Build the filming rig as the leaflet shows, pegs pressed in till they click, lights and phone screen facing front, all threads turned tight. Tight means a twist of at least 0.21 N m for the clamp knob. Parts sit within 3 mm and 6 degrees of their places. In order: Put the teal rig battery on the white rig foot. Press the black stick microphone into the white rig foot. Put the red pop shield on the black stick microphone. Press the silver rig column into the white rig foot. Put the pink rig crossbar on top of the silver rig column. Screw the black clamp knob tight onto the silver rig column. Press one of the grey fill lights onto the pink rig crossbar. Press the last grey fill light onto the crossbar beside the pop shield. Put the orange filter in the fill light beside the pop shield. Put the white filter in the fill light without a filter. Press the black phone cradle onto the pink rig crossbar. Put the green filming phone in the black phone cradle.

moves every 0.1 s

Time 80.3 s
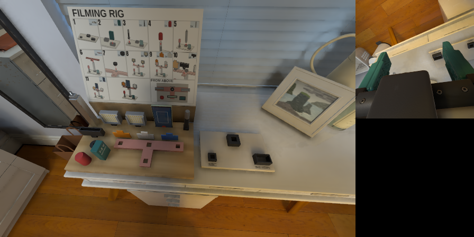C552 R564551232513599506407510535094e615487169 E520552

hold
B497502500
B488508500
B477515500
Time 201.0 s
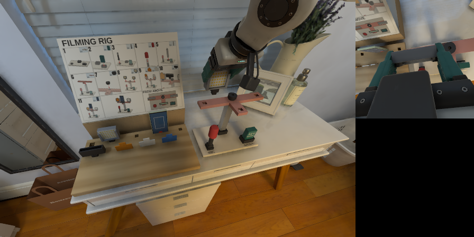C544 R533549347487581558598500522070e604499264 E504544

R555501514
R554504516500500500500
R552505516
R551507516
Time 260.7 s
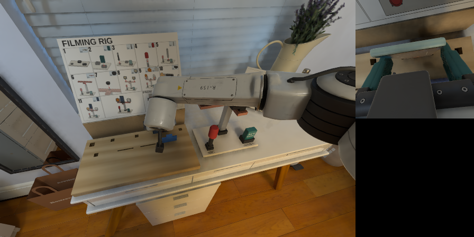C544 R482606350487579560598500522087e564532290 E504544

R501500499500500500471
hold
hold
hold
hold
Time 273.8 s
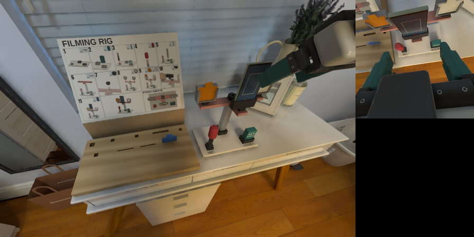C544 R557537319487578561598500522085e629503231 E504544

R503485486
R501493494
hold
R500500500
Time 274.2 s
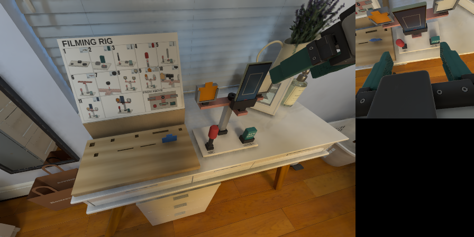C544 R558532314487578561598500522085e629502228 E504544

hold
hold
hold
hold
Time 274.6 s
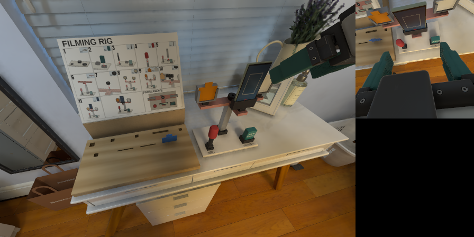C544 R559532314486578561598500522085e629502228 E504544

hold
hold
hold
hold
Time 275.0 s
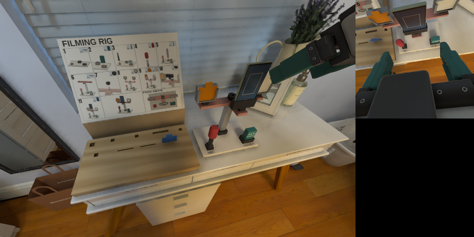C544 R559532314486578561598500522085e629502228 E504544

done
